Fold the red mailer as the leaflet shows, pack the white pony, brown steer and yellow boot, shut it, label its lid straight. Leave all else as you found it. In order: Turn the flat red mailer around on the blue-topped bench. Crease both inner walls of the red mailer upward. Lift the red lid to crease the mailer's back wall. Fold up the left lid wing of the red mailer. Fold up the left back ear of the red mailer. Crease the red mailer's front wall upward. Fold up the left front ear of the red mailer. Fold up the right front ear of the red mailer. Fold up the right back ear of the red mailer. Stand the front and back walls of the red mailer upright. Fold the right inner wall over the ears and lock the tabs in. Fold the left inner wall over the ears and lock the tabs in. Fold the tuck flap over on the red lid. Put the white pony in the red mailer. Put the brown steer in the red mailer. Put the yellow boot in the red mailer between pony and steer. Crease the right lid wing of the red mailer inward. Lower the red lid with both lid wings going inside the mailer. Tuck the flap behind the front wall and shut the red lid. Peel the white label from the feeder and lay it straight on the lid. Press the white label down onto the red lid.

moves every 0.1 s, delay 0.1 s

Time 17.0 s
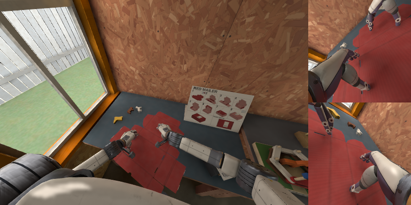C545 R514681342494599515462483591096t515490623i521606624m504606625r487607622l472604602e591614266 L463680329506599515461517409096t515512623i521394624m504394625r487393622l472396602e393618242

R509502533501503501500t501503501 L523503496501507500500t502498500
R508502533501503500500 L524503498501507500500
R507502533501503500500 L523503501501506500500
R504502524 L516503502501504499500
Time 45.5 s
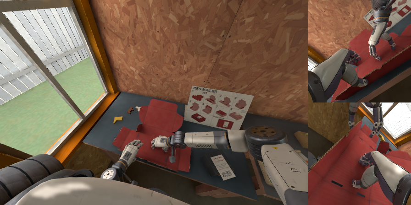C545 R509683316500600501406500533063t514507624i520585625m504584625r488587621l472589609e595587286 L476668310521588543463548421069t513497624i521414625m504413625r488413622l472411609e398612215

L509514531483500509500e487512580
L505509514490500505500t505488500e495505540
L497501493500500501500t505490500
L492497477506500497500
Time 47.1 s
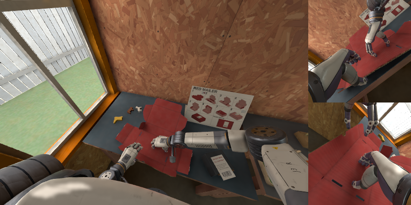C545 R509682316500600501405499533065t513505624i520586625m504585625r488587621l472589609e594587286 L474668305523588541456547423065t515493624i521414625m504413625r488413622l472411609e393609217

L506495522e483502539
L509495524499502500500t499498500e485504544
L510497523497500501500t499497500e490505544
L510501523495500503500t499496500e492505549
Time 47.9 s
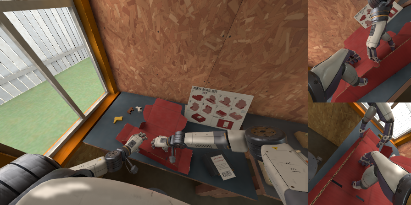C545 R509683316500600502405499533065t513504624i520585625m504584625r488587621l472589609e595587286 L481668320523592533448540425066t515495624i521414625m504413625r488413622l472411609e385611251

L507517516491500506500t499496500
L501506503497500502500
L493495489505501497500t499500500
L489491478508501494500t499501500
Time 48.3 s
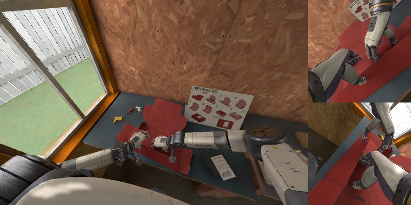C546 R509683316500600501405499533065t514504624i520585625m504584625r488587621l472589609e594587286 L483672324516596523445529421061t515490624i521414625m504413625r488413622l472411609e387612262

L488494474508500494500t499502500e492493454
L488500474507499495500t499502500e497494451
L488503475506500496500t500502500e501494450
L492504483
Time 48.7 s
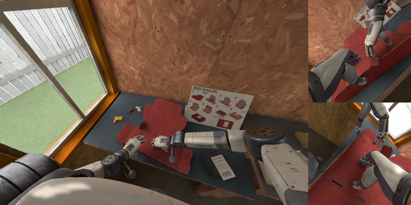C545 R509683316500600501405499533065t513504624i520585625m504584625r488587621l472589609e595587286 L478669314524591534448542425063t514492624i521414625m504413625r488413622l472411609e383609247

hold
hold
hold
hold
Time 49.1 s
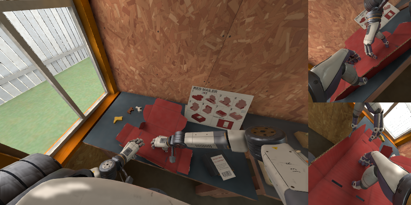C545 R509683316500600501405499533065t513504624i520585625m504584625r488587621l472589609e595587286 L476669311525590536448544427064t514492624i521414625m504413625r488413622l472411609e384608238

hold
L480503509501500499500
L461506517503500498500
L448509522503500498500
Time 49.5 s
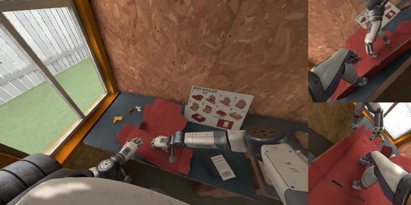C545 R509683316500600501405499533065t513504624i520585625m504584625r488587621l472589609e594587286 L472670313526589537449545427064t515492624i521414625m504413625r488413622l472411609e383607237

L449509522503500498500
L454506523502500498500
L464503524502499499500
L486496527
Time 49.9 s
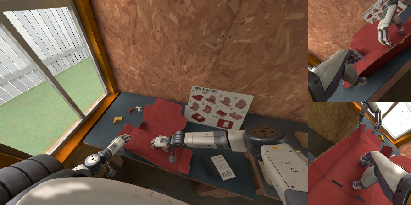C545 R509683316500600501405499533065t513504624i520585625m504584625r488587621l472589609e595587286 L455672320528587540450549429064t515492624i521414625m504413625r488413622l472411609e386606225

L507491529
L522487526500500500500
L527487521
L530489509t500498500e489494540
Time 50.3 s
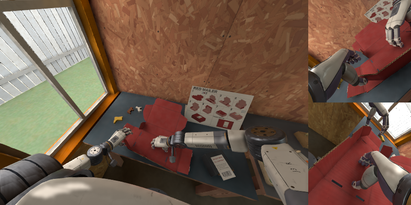C545 R509683316500600501405499533065t513504624i520585625m504584625r488587621l472589609e595587286 L456668331528587541450550429066t515495624i521414625m504413625r488413622l472411609e381605237

L532490497e494497530
L530494485498500501500t501497500
L527498479497500502500
L523505475494500503500
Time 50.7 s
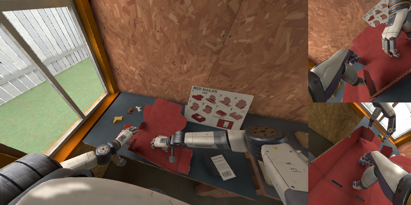C545 R509682316500600501405499533065t514504624i520585625m504584625r488587621l472589609e595587286 L468665329527587540450549428065t514493624i521414625m504413625r488413622l472411609e378603250

L520512474491500505500t502498500
L514519474489500507500
L509522477489501508500t502500500
L504516485
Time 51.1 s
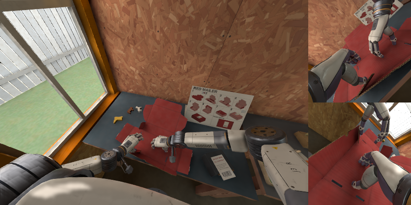C545 R509682316500600501405499533065t514504624i520585625m504584625r488587621l472589609e595587286 L474669319522592532447538424063t515491624i521414625m504413625r488413622l472411609e379604255

L501506496
L498495508502500498500t502503500
L496486517506499495500t502504500
L492483522509499493500
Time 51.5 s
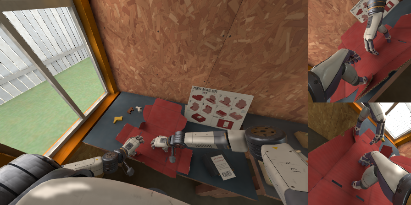C545 R509682316500600501405499532065t513504624i520585625m504584625r488587621l472589609e595587286 L475671317519594528446534423063t516491624i521414625m504413625r488413622l472411609e380605256

L489485522509500493500t501503501e496495488
L484488521508500495500t500502501
L480491520507500496500t499500500
L477494516504500497500
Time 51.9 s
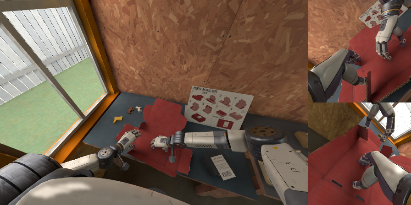C545 R509683316500600501405499532065t513504624i520585625m504584625r488587621l472589609e595587286 L470665325527588539449547428066t516494625i521414625m504413625r488413622l472411609e378603252

R503509497 L475493513
R505492498499505500500 L479481510
R508472499499511500500 L489470507
R509458495502517502500t501500500m500501500 L502471504498504503500
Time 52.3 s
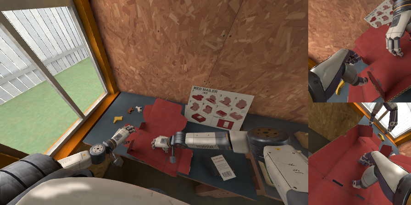C546 R510680315500600500407500536064t515507624i521586625m504586625r488587621l472589609e596587284 L462659329529587541450550429065t515493624i521414625m504413625r488413622l472411609e375598248

R510459487505520503500i500501500 L511483502496509506500
R510467478509523504500 L517495503493513509500
R509473475511525504500e521537442 L520504503492514511500e503484552
R509476473511526505500 L521507504491515512500e508493545
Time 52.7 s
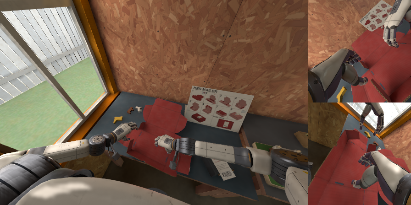C546 R513665310497600509420492560065t515507624i521587625m504587625r488587621l472589609e609595268 L466653330525591531438540433065t515493624i521414625m504413625r488413622l472411609e369585265

R508477473511526505500 L522508503491516511500e512500539
R508484471511526505500 L523507503491516511500e515503538
R508493470511526505500 L523508502491516511500e519506537
R508504470511526505500 L522514502490517511500e522508537
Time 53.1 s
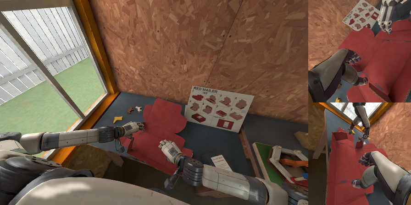C546 R517658299496597524447477581065t515507624i521587625m504587625r488587621l472589609e612609246 L474657331515598516420522445065t515493624i521414625m504413625r488413622l472411609e374585282

R506510470510527505500 L519521503490517511500
R505513470509527505500 L516527503492515510500
R505513470509527505500 L513531502494512508500
R506513470510527504500e474519459 L507536501496507505500
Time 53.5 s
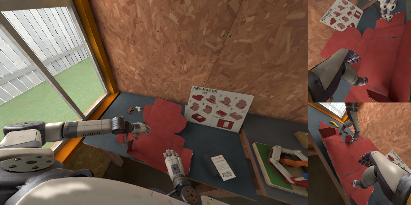C546 R520661288501593537480464591065t515507624i521587625m504587625r488587621l472589609e605620224 L481665331503600502408503462065t515493624i521414625m504413625r488413622l472411609e383588295

R506513470510527504500 L503539501
R505513475509524504500 L500535500
R505516481507520504500 L500528500
R507520497505513502500 L500521500
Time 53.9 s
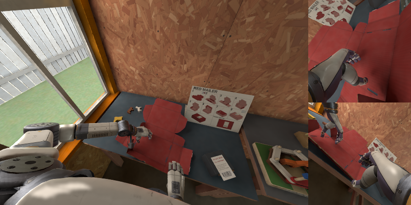C546 R522666277510588547514452587065t515507624i521587625m504587625r488587621l472589609e595627209 L482679331500600499406500466065t515493624i521414625m504413625r488413622l472411609e390595298

R509522511 L500518500
R507516514 L499514500i500499500
R504508508499500500500 Lt500498500
Lm500497501
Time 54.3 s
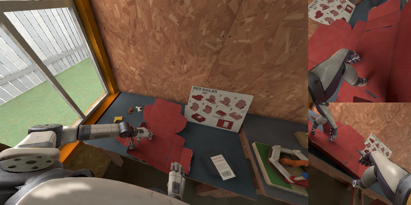C545 R525672280513586549522449583065t515507624i521587625m504587625r488587621l472589609e591629209 L483682333501600501406501466065t515495624i521416625m504416625r488413622l472411609e391598299

Lt499496501i500496501m500496501
Lm500495501
Lt499495501i500495501
Li500495500m500495501
R500501504 Lt499494500i500494500
L497514499
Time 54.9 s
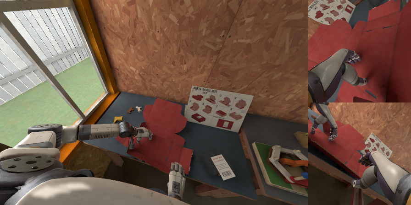C545 R525673280513586549522450584065t515507624i521587625m504587625r488587621l472589609e591629209 L483682333501600500406501466066t515495625i521416626m504414625r488413622l472411609e391597299

Lt499494500i500494500
Li500494500
Lt499494500
Li500494500
R503501508 Lm499499501
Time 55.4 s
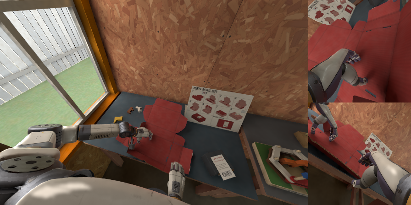C545 R525673281513586549522450584065t515507624i521587625m504587625r488587621l472589609e591629209 L483682332501600501406501466066t515494624i521414626m504412625r488413622l472411609e391597299

R510502520e508497512
R514498530500499500500e511496517 Li500494499
R513491534e510496518 Lm500501501
R506485533e504499517 Li501498499
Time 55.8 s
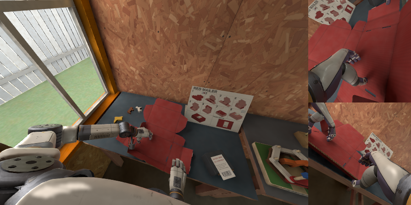C545 R528673287513586549522450584065t515507624i521587625m504587625r488587621l472589609e594628213 L483682332501600501406501466067t515493624i521411626m504412625r488413622l472411609e392598299

R499483533e497502519 Li500504501
R490485532t500502501 Lt500493501i500505501
R481488529t500503501 Lm500500502
R474492523499500500500 Li500501500m500500501
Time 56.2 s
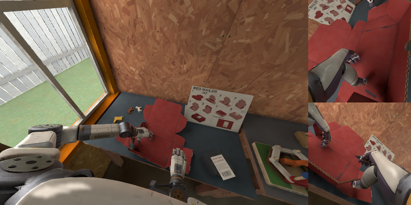C545 R529667297512586549521450584067t515505624i521587625m504587625r488587621l472589609e593628220 L483682333500600501406501466068t515494624i521410625m504413625r488413622l472411609e391598299

R468496515497500501500t501504500 Lt500491500i500503500m500501500
R466502507495500501500e469511513 Lt501484499i500506500m500503500
R465509501491500502500t502503500e469510510 Lt501476498i500511500m500506500
R469515496489500503500e472508506
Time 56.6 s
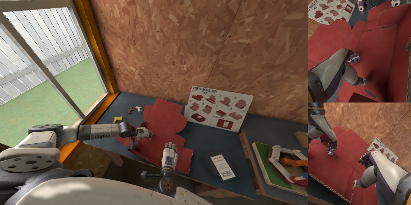C545 R517665305512588546522453585064t514508625i521587625m504587625r488587621l472589609e582633226 L483682332500600501406500466068t515494624i521410625m504413625r488413622l472411609e391598299

R472521493487500504500t503500500e474506502 Lt501482499i500509500m500505500
R480521493489500503500 Lt501491500m500501500
R490512497493500501500t502498500 Lt501497500i500505500m500499500
R501500502500500500500 Lt500501500i500504500m500498500
